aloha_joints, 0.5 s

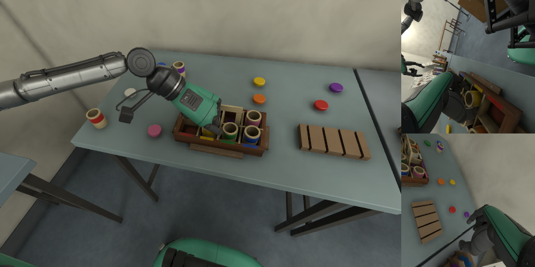R joints 126 82 -104 113 91 -61 -6, 518 -319 189, 9 -14 -99, 82 58 -1, 28, tips 15 17 124, 15 76 126, 7 44 74, -10 40 66, -21 39 60. L joints 76 62 -74 119 102 -54 -76, 442 87 57, 38 -18 -91, 43 90 0, 31, tips 14 -15 124, 15 -78 126, 6 -44 65, -10 -42 57, -22 -41 51. Torso joints 193. Base. Camera 158 20 429, 55 18 -81, 24 -97 -5
[1.322, 1.076, -1.285, 2.077, 1.789, -0.946, -1.331, 0.32, 0.014, -0.015, 0.124, 0.015, -0.078, 0.126, 0.006, -0.044, 0.065, -0.010, -0.042, 0.057, -0.022, -0.041, 0.051, 2.207, 1.423, -1.820, 1.967, 1.595, -1.072, -0.106, 0.29, 0.015, 0.017, 0.124, 0.015, 0.076, 0.126, 0.007, 0.044, 0.074, -0.010, 0.040, 0.066, -0.021, 0.039, 0.060, 0.193, 0.000, 0.000, 0.000]

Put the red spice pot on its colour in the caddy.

[1.379, 1.093, -1.293, 2.080, 1.838, -0.978, -1.313, 0.32, 0.014, -0.015, 0.124, 0.015, -0.078, 0.126, 0.006, -0.044, 0.073, -0.010, -0.039, 0.064, -0.021, -0.040, 0.058, 2.206, 1.424, -1.821, 1.967, 1.595, -1.072, -0.106, 0.30, 0.015, 0.017, 0.124, 0.015, 0.076, 0.126, 0.007, 0.044, 0.074, -0.010, 0.040, 0.065, -0.021, 0.039, 0.060, 0.193, 0.000, 0.000, 0.000]
